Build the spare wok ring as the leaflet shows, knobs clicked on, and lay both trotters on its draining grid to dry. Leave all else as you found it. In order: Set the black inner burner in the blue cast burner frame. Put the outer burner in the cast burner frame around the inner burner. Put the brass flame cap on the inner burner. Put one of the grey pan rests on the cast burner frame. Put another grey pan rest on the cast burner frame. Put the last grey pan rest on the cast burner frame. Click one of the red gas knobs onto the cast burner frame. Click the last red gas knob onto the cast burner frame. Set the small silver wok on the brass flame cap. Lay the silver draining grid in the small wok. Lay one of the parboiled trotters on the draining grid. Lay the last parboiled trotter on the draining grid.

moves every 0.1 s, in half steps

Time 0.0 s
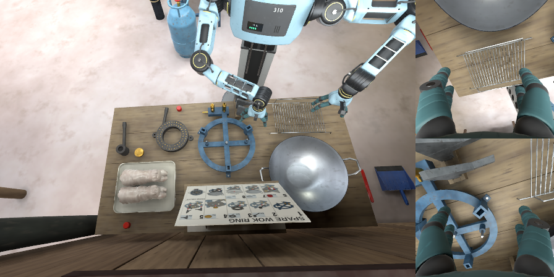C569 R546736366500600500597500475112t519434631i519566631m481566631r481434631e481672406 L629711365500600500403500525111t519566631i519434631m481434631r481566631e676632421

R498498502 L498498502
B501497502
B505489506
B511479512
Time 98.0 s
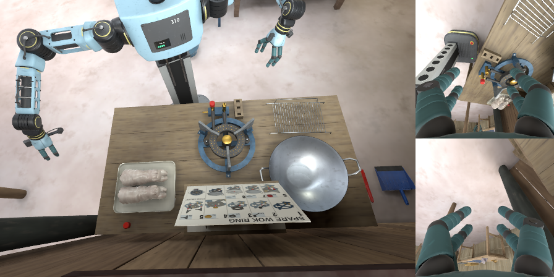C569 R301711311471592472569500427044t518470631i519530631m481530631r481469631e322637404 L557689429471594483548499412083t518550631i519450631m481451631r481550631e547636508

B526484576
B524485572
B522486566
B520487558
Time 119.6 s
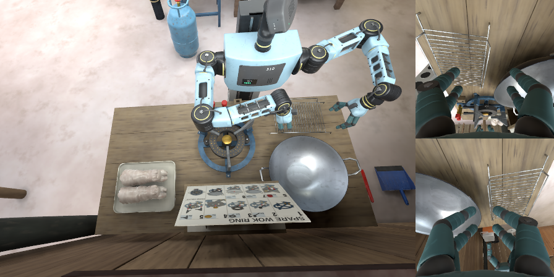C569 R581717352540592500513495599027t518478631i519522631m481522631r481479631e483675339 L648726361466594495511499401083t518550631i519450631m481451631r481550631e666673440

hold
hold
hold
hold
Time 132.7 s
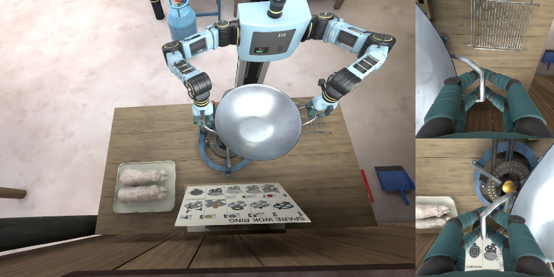C569 R480692343501598483600499505000t519498629i519506631m481500629r481495630e450667417 L599692350501600500600499505000t518500628i519492632m481493632r481501628e652655401

R361504492 L361506482e379496461
R369514492498504502500 L369516484498502502500e382504469
R384524493 L384524485e390510475
R413536497 L412538491498502502500e416520480
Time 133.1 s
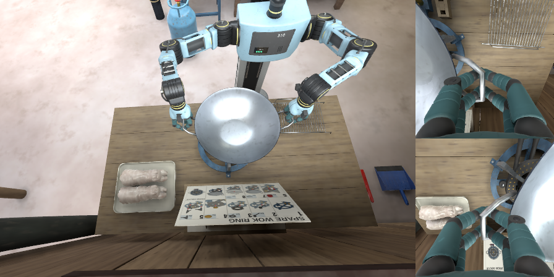C569 R458695341501598483600499504000t519498629i519506631m481500629r481495630e447669421 L576694346501600500600499504000t518500628i519492632m481493632r481501628e633655396

R443544500 L441548495e446522487
R470540503 L471546498
R489530505 L490534500
R499514504 L498518502
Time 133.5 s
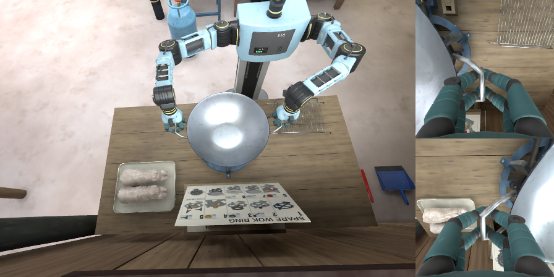C569 R451703340501598483600500504000t519497629i519506631m481500628r481494630e446671423 L569702345500600500600500503000t518500628i519492632m481493632r481501628e627658394

hold
Rr500547444 L503500503500500500500
Rm500458447r500547443
R503494503
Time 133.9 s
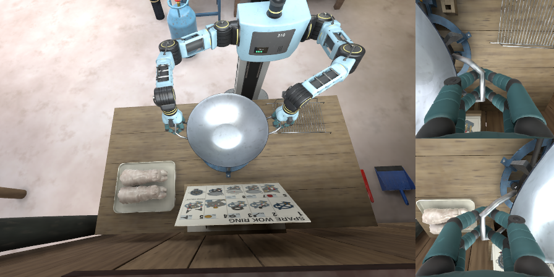C569 R450704340500598483600500504000t519497629i519506631m481499628r481493631e445672424 L568703345500600500600500503000t518500628i519492632m481493632r481501628e627659394

hold
R503494503
hold
R505492505r500548442 L508496507
R507492505 L510496506
hold
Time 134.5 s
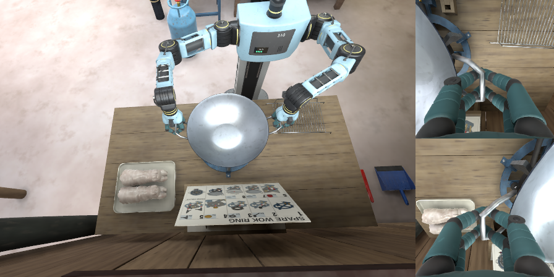C569 R451704340500598482600500504000t519497629i519506631m481500628r481493632e445672424 L569703345500600500600500503000t518500628i519492632m481493632r481501628e628659394

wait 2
Rr500549441 L503494505
hold
R503494503 L503496505
R503502505500502500500 L505504505
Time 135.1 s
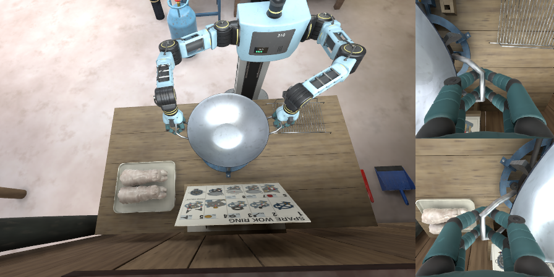C569 R451704340500598482600500504000t519497629i519506631m481500628r481492632e445672424 L569704345500600500600500503000t518500628i519492632m481493632r481501628e628659394

R505514505502502500500 L507514503502500500500
R506524507 L509524502504500501500
R508530507504502499500 L508530500
R506528507 L507530503
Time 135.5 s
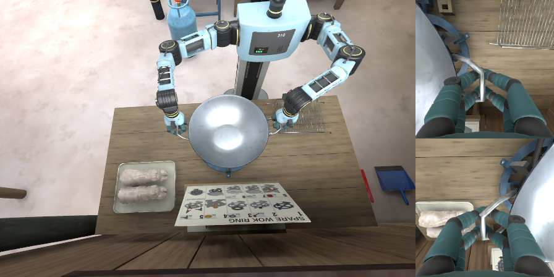C569 R452709340501599484600500503000t519497629i519506631m481500628r481492632e445673424 L570708345500600502600500503000t518500628i519492632m481493632r481501628e628661393

R505524505 L505524503502500500500
R503516505 L505516505
R503514505t500531476i500455456m500461460r500545456 L503514505t501471477i500546455m500545455r500462462
Rt500513493i500478488m500482488r500522488 L503510505t500488493i500523488m500522488r500482489
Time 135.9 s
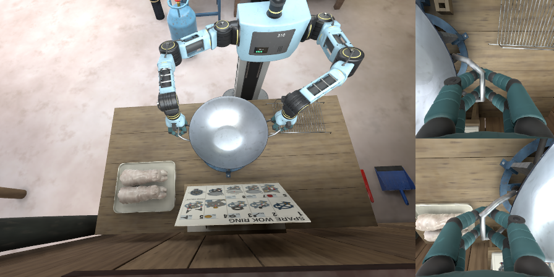C569 R452713341501599485600500503000t519497629i519506631m481500628r481492632e445674424 L570712345501600502600499503000t518500628i519492632m481493632r481501628e629663393

R503502503t500499500i500501500m500501500r500499500 Lt500501500i500499500m500499500r500501500
Rt500497500i500503500m500503500r500497500 Lt500503500i500497500m500497500r500503500
Rt500496500i500504499m500505500r500496499 Lt500505500i500496499m500496499r500505500
Rt500486500i500512499m500516501r500489498 Lt500515501i500489498m500488498r500515501
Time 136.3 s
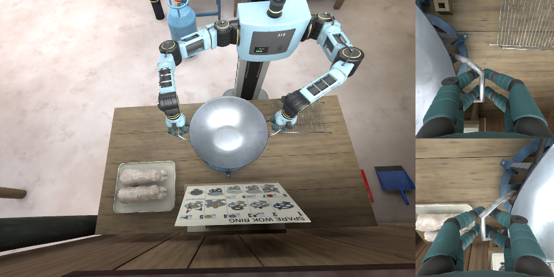C569 R452713341501599485600500503001t518493630i519510631m481504629r481487632e445674424 L570712345501600502600499503001t518505628i519488632m481489632r481505628e629663393

Rt500486501m500516502r500491499 Lt500516502m500489499r500514502
Ri500509500m500514502 Lt501513502i500493499r500512502
Rt500495501 Lm500497500r500507502
Lr500504501
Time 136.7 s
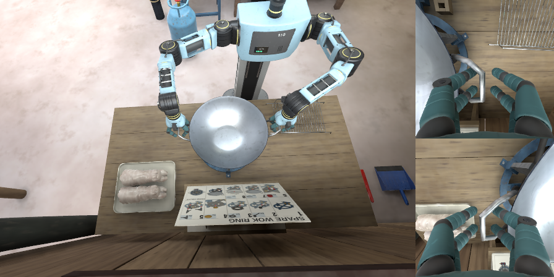C569 R452713341501599485600500503024t519480631i519520631m481519631r481479631e445674424 L570712345501600503600499503024t519520631i519479631m481479631r481519631e629663393

hold
Lt500501500
Rm500501500 Lr500501500
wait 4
L500498502
hold
hold
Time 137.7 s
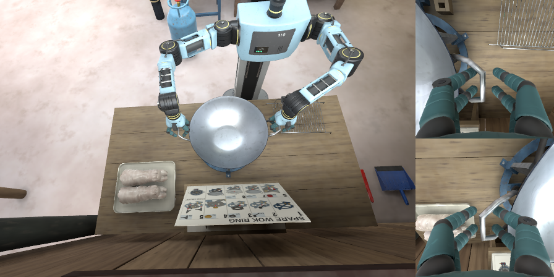C569 R452713341501599485600500503025t519479631i519521631m481521631r481479631e445674424 L570712345501600503600499503025t519521631i519479631m481479631r481521631e628663393

hold
R501484504 L498490500
R501470506t500501500i500498500m500499500r500503499 L494478501i500501500m500501500r500499500
R505446511500498500500i500499500r500501500 L494456501t500496499i500508498m500508498r500493498
R510430516 L500436502500502500500t500501500i500501500m500501500r500499500
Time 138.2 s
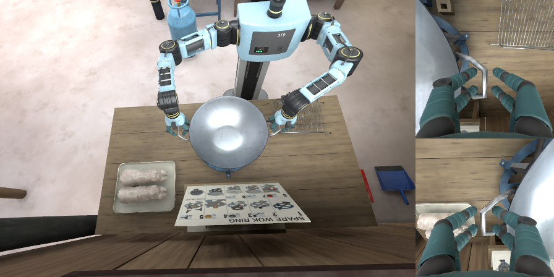C569 R452709341501599485600500503024t519480631i519520631m481520631r481480631e445673424 L569709345501600503600499503023t519520630i519481631m481481631r481519631e627662393

R524422523502492500500 L519430504498510500500t500500501
R545422529502488500500 L545438508498522500500t500501501
R577434542502480500500 L583464514498536500500
R608446554502476502500e498484509 L617492519500552500500
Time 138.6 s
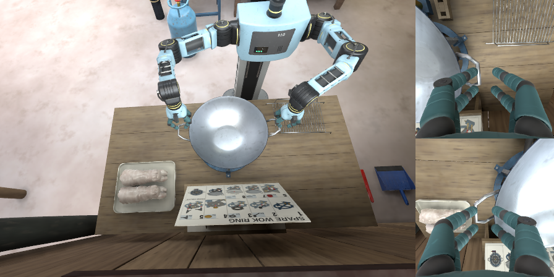C569 R458697345502599485600499509023t519480631i519520631m481520631r481480631e445671424 L574700345501600502600499493023t519520631i519481631m481481631r481519631e631658395

R634464567504470501500 L643524524500568500500
R650478575504464501500 L658548528500582500500
R657492580506460501500 L662568529498592500500
R659504579506456501500 L662582529498598500500
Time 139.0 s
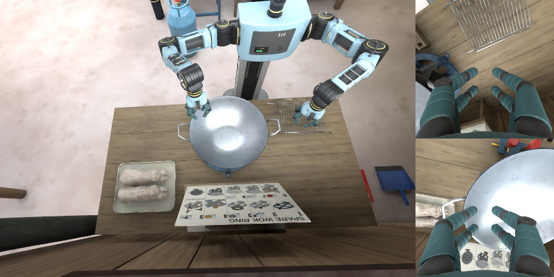C569 R480693356503599487596501527023t519480631i519520631m481520631r481480631e445669425 L598705349501600500588500453023t519520631i519480631m481480631r481519631e654662400

R661512579506454501500 L656594529498600500500
R661518579506452501500e524492460 L652602528500600500500
R661524579506452501500e535490447 L641612526500598500500
R661530579506450501500e546484439 L630620524500594500500
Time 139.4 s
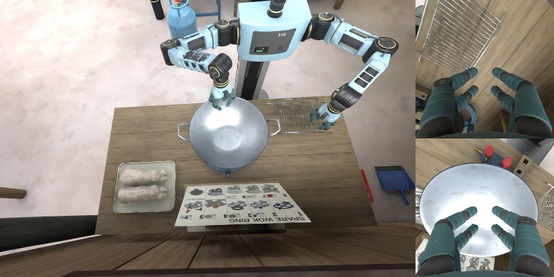C569 R506695369504599490586501551023t519480631i519520631m481520631r481480631e449668419 L623721353499600499550500413023t519520631i519480631m481480631r481519631e672671412

R659536579506450501500 L609624521500584500500
R659540577506448501500 L588622517500572500500
R657544578506448501500 L560612513500554500500
R656548576506448501500 L537596508498538500500
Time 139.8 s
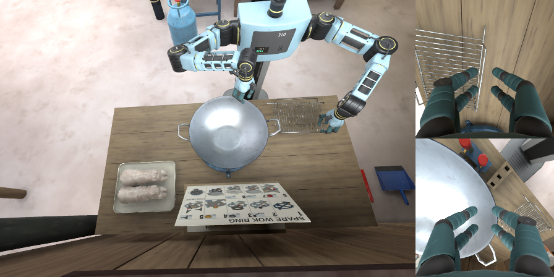C569 R532701381504600494568501573023t519480631i519520631m481520631r481480631e459666406 L638741355498600500510500400023t519520631i519480631m481480631r481519631e680678420

R654552576504448501500e617500417 L515572505498522500500
R654558576504450501500e628504422 L505548503
R652562577504450501500e639508432
R650568575504452501500e651514444 L498510502500502498500
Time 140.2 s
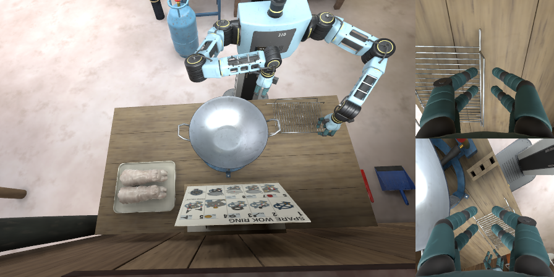C569 R557710392503600498545501589023t519480631i519520631m481520631r481480631e480666393 L641751356498600500500500400023t519520631i519480631m481480631r481519631e680681421

R648576574502454502500e654522457
R643584571500456502500e660528473
R636596568500458502500e653538486
R627604564500460502500e641544499
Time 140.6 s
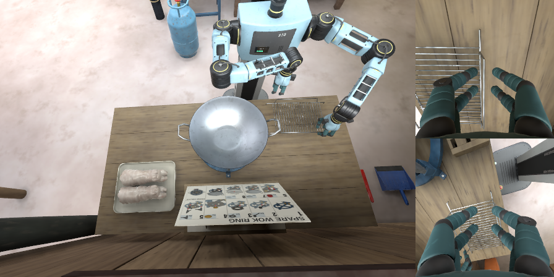C569 R580723403500600500522500598023t519480631i519520631m481520631r481480631e505669388 L641752356499600500499500400023t519520631i519480631m481480631r481519631e680682421

R607612556500466500500e623554508 Le500492498
R584614545500470500500e597552513
R556606533500478498500
R533592519500484498500
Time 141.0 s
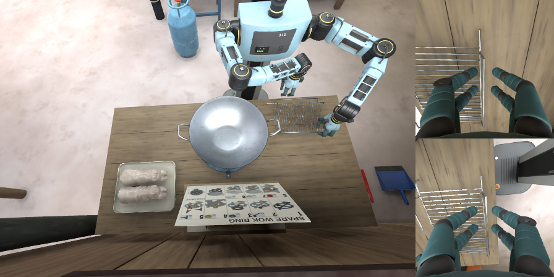C569 R595741411498600500504500600023t519480631i519520631m481520631r481480631e523677389 L641752356499600500500500400023t519520631i519480631m481480631r481519631e680681420

R515570511500490498500
R505548505
R501526504
R498512502
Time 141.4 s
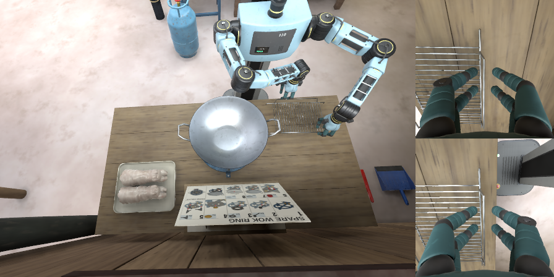C569 R597750412498600500500500600023t519480631i519520631m481520631r481480631e526682390 L641752356499600500500500400023t519520631i519480631m481480631r481519631e680681420

hold
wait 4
R496500501
L496498501
hold
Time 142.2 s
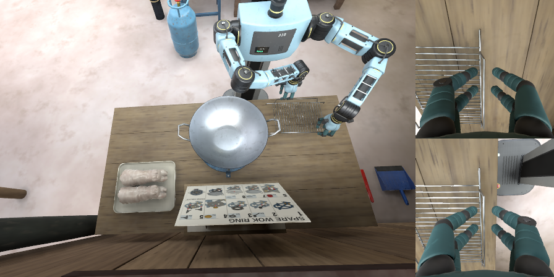C569 R597751412499600500500500600023t519480631i519520631m481520631r481480631e526682390 L641752356499600500500500400023t519520631i519480631m481480631r481519631e680681420

R496500501
hold
hold
hold
R498514500 L497510505
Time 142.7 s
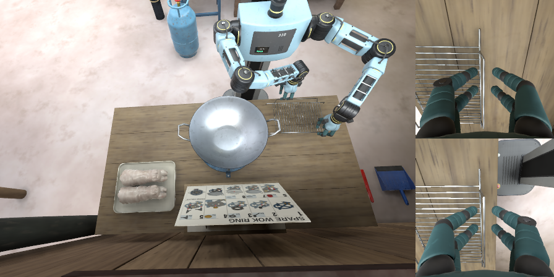C569 R597751412499600500500500600023t519480631i519520631m481520631r481480631e525682390 L640752356499600500500500400023t519520631i519480631m481480631r481519631e680681420

R498528500 L497524507
R498544500 L497540507
R498548500 L497546505
R498542500 L497538503
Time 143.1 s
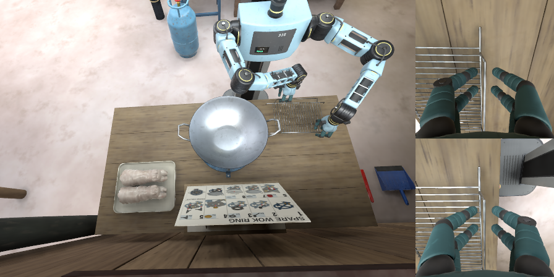C569 R597758411499600500500500600023t519480631i519520631m481520631r481480631e526685391 L640758356499600500500500400023t519520631i519480631m481480631r481519631e679683420

R498530500 L498528502
R497518503
L498506502
hold
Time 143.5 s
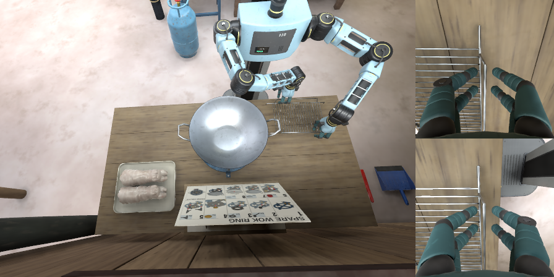C569 R597761411499600500500500600023t519480631i519520631m481520631r481480631e526687391 L640761356499600500500500400023t519520631i519480631m481480631r481519631e679684419

Rt500505500i500495500m500496500r500506500 Lt500495500i500505500m500505500r500495500
hold
R498500500t500505500i500495500m500496500r500506500 L498500502t500495500i500505500m500505500
Rt500505500i500495500m500496500r500506500 Lt500495500i500505500m500505500r500495500
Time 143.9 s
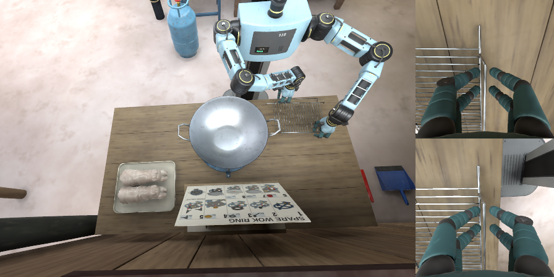C569 R597761411499600500500500600013t518486631i519515631m481516631r481486631e526687391 L640761356499600500500500400013t519515631i519485631m481485631r481515631e679684419

R498500500500502500500t500505500i500495500m500496500r500506500 Lt500495500i500505500m500505500r500495500
Rt500505500i500495500m500496500r500506499 Lt500495500i500505500m500505500
Rt500505500i500495500m500496500r500506499 Lt500495500i500505500m500505500r500495500
Rt500505500i500495500m500496500r500506500 Lt500495500i500505500m500505500r500495500
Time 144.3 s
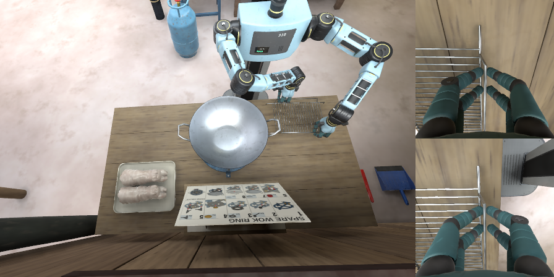C569 R597761411499600500501500600001t518492631i519509631m481512631r481492631e526687391 L640761356499600500500500400001t519508631i519491631m481491631r481510631e679684419

Rt500505500i500495500m500496500 Lt500495500i500505500m500505500r500495500
Ri500499500m500496500r500499500 Li500504500m500504500r500495500
Rt500500499m500495500 Lt500484491i500523486m500524486r500477487
Rt500499499i500500499m500495500 Lt500471478i500541464m500541463r500460465
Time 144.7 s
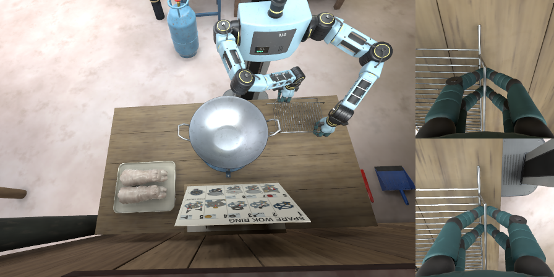C569 R597761411499600500501500600000t518493631i519508632m481508631r481493631e526687391 L640761356499600500500500400000t519502630i519498629m481498630r481502629e679684419

Rt500517491i500475486m500478487r500525486 Lt500466467i500544445m500544445r500457446
R498498502t500532478i500457464m500461466r500543463 Lt499467469i500543446
Rt500537467i500454445m500456446r500546444 Lt499468472i500547442m500547442r500458449
Rt500534469m500454444r500543446 Lm500548441r500460452
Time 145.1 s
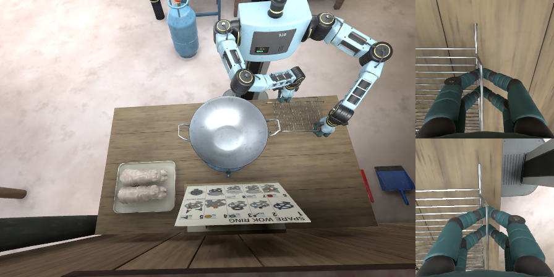C569 R597761411499600500501500600000t518501627i519506631m481507631r481502627e526687391 L640761356499600500500500400000t519499627i519494631m481494632r481499627e679684419

Rt500532471i500452442r500542449 Lt499470473
Rt500531472i500452441r500541451 Li500548441
hold
Lm500549440
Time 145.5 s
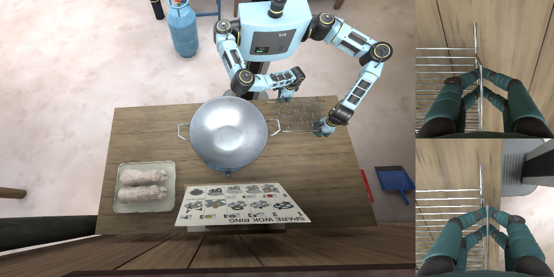C569 R597761411499600500501500600000t518501627i519507632m481508632r481502627e526687391 L640761356499600500500500400000t519499626i519493632m481493632r481499627e679684419

hold
Rm500452442
Li500549440m500549439
R498494502i500451440 L498494500
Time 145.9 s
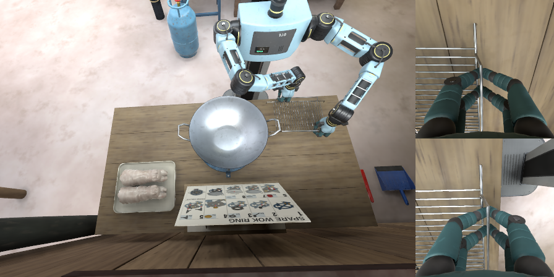C569 R597761411499600500501500600000t518501627i519507632m481508632r481502627e526687391 L640761356499600500500500400000t519499626i519493632m481493632r481499627e679684419

R498486502 L498486500
R498472502 L498470500
R501454504 L498452502500502500500
R504430507500504500500 L496428501500504500500
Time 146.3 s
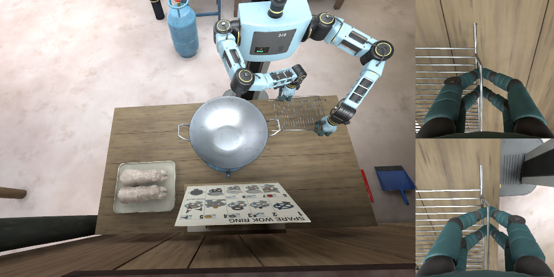C569 R597756411499600500501500600000t518501627i519508632m481508632r481502627e526686391 L640757356499600500499500400000t519499626i519493632m481493632r481499627e679683420

R507406511500506500500e499456496 L494404501500506500500
R507386513500508500500e503446497 L492384500500508500500
R507370513500510500500e504442499 L485368497500512500500e502476500
R505362513500512500500e502442502 L478358495502514500500e490454490
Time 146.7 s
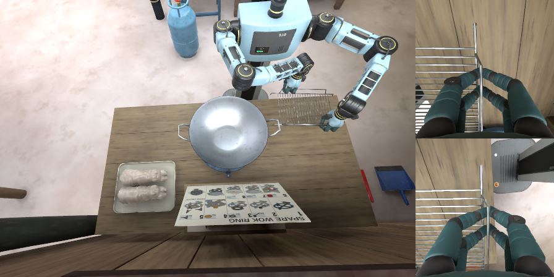C569 R599738413499600500506500600000t518501627i519508632m481508632r481502627e526678390 L639738356499600499494499400000t519499626i519493632m481493632r481499627e680679421

R500358510500514500500e500440502 L471356490502514500500e481448480
R493360508500516500500e495442503 L462356486502516500500
R484364503500516500500t501531473e491444504 L451360484500516500500
R473368500500516500500e480448502 L440364481500516498500
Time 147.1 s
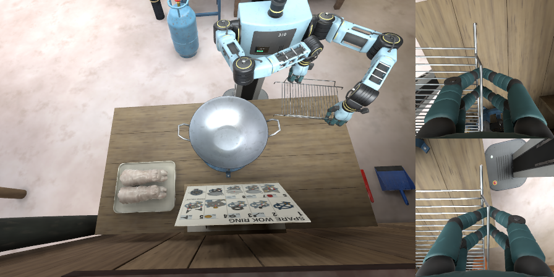C569 R598715414499600500515500599000t518501627i519508632m481508632r481502627e526668391 L633716353499600500486499401000t519499626i519493632m481493632r481499627e677670417

R462376494500516500500e467448501 L427372475500516498500
R446388487500516500500e451438503 L413386470500516498500
R432402480500516500500e433436503 L400400463500516500500
R421420475500514500500e420450501 L390418459500514500500
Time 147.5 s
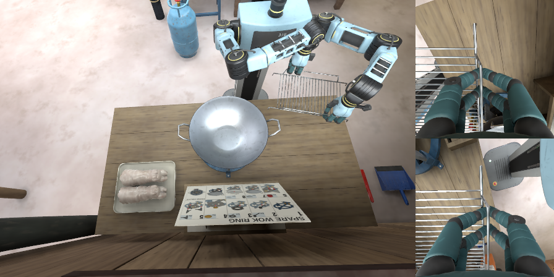C569 R589698411500600500524500597000t519501627i519508632m481508632r481502627e519659391 L619697348499600500477500403000t519499626i519493632m481493632r481499627e666662408

R413440470500512500500e407456504 L382438459500512500500
R413460470500510500500e407468506 L387458460500512500500
R420478473500508500500e413480507 L398476465
R434490480500506502500 L420488473498506500500
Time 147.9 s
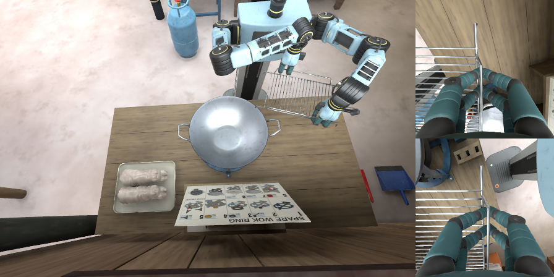C569 R576691406501600500529500596000t519501627i519508632m481508632r481502627e504653392 L602691341500600501471501404000t519499626i519493632m481493632r481499627e649657399

R454496486500504502500 L445496482
R472500492 L467500489
L483500496498502500500
hold
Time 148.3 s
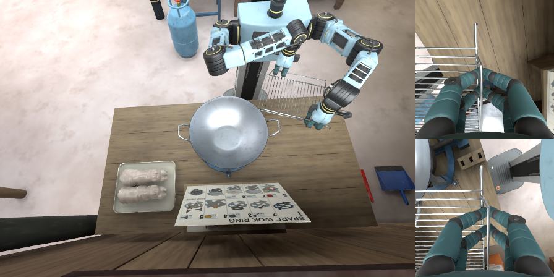C569 R571691404500600500530500595000t519501627i519508632m481508632r481502627e498653392 L596691338500600500470500405000t519499626i519493632m481493632r481499627e642656397

L498498502
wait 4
L501498504
hold
hold
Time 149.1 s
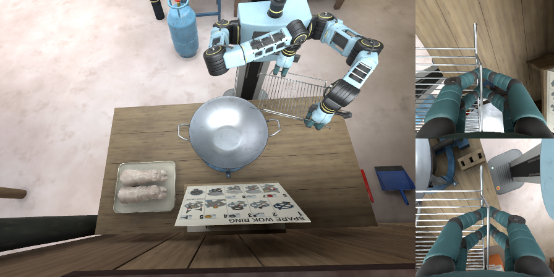C569 R571691404500600500530500595000t519501627i519508632m481508632r481502627e498653392 L596691339499600500470500405000t519499626i519493632m481493632r481499627e642656397

hold
hold
B501495502
B502487506
B504478511
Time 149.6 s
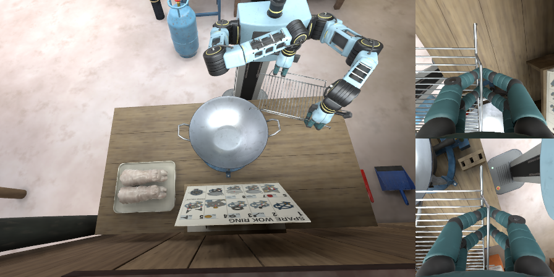C569 R570691404499600500530500596000t519501627i519508632m481508632r481502627e496653391 L596691339499600500470500405000t519499626i519493632m481493632r481499627e640656397

B505469514
B507461518
B508453522
L498498502 B510447525
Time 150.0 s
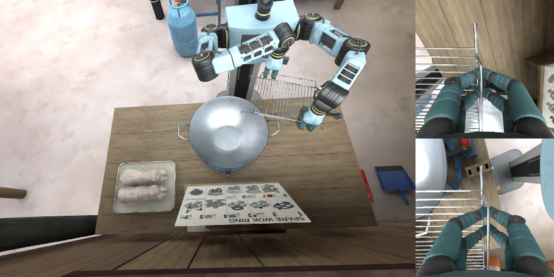C569 R557691401500600500524500597000t519501627i519508632m481508632r481502627e485653384 L586691337499600500475500403000t519499626i519493632m481493632r481499627e628656398

B511442527
B512437529
B513433531
B514431533
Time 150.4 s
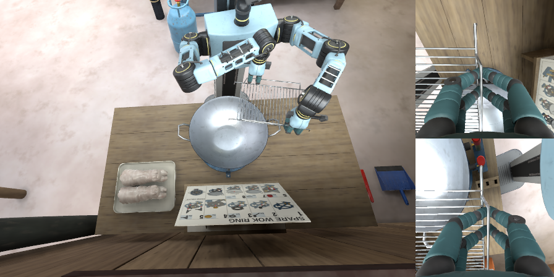C569 R538691394500600500516500599000t519501627i519508632m481508632r481502627e467653371 L572691333499600500484500401000t519499626i519493632m481493632r481499627e608656397

B514431533
B513432532
B513433531
B512435530
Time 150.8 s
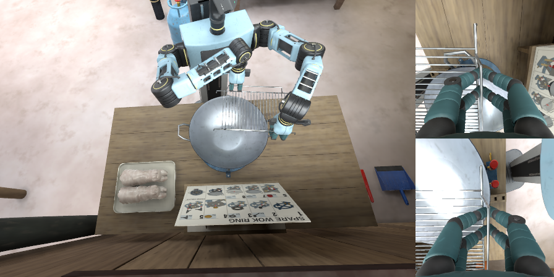C569 R516691384500600500506500600000t519501627i519508632m481508632r481502627e448653355 L556691327499600500493500400000t519499626i519493632m481493632r481499627e587656395

B511439529
B510445526
B509451523
B508458520
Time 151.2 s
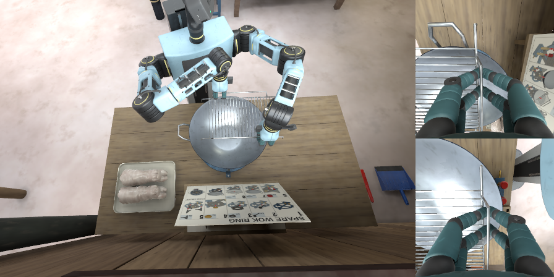C569 R499691375500600500499500600000t519501627i519508632m481508632r481502627e434653341 L544691321500600500501500400000t519499626i519493632m481493632r481499627e569656391

B506466516
B505474512
B503483508
B501492504
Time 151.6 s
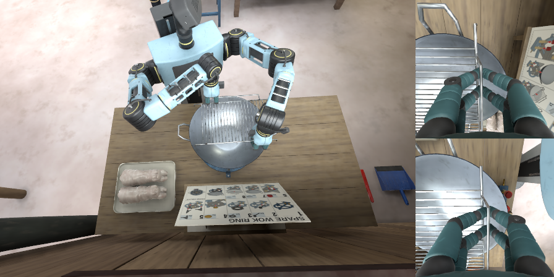C569 R491691370500600500495500600000t519501627i519508632m481508632r481502627e428653333 L538691317500600500505500400000t519499626i519493632m481493632r481499627e561656389

hold
hold
hold
hold
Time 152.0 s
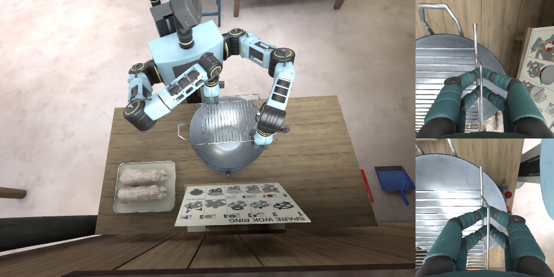C569 R492691370500600500494500600000t519501627i519508632m481508632r481502627e428653333 L539691318499600500505500400000t519499626i519493632m481493632r481499627e561656389

hold
hold
hold
hold
R495500503 L494502501
